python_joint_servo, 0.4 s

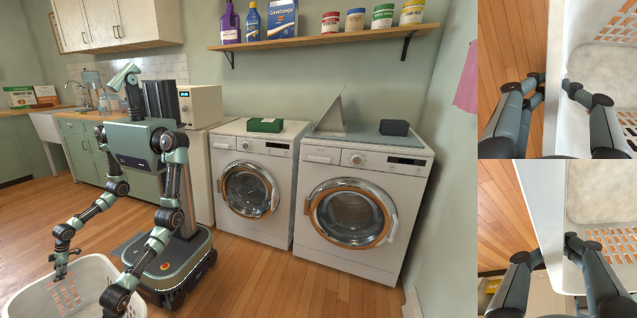R joints -3 1 81 -3 -58 -79, 467 -260 299, 34 -6 -94, 18 98 0, 0, tips 0 -2 143, 12 1 145, -12 4 145. L joints 17 7 55 14 -53 73, 568 282 300, 34 -7 -94, -18 -98 1, 7, tips 0 14 144, 12 -16 146, -12 -6 146. Torso joints 387. Base. Camera 743 923 1195, -82 -45 -35, -48 88 -3
right.servo_j([-0.047, 0.020, 1.408, -0.048, -1.016, -1.371])
right.gripper.move(0.000)
right.move_thumb(0.000, -0.002, 0.143)
right.move_index(0.012, 0.001, 0.145)
right.move_middle(-0.012, 0.004, 0.145)
left.servo_j([0.305, 0.117, 0.965, 0.236, -0.929, 1.269])
left.gripper.move(0.007)
left.move_thumb(0.000, 0.014, 0.144)
left.move_index(0.012, -0.016, 0.146)
left.move_middle(-0.012, -0.006, 0.146)
torso.move(0.387)
base.move(0.000, 0.000, 0.000)

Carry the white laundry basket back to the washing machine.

right.servo_j([-0.049, 0.018, 1.415, -0.053, -1.019, -1.367])
right.move_thumb(0.000, 0.012, 0.136)
right.move_index(0.012, -0.013, 0.138)
right.move_middle(-0.012, -0.011, 0.136)
left.servo_j([0.296, 0.114, 0.982, 0.220, -0.932, 1.277])
left.gripper.move(0.000)
left.move_thumb(0.000, -0.005, 0.135)
left.move_index(0.012, 0.004, 0.137)
left.move_middle(-0.012, 0.005, 0.141)
base.move(-0.002, -0.002, 0.025)
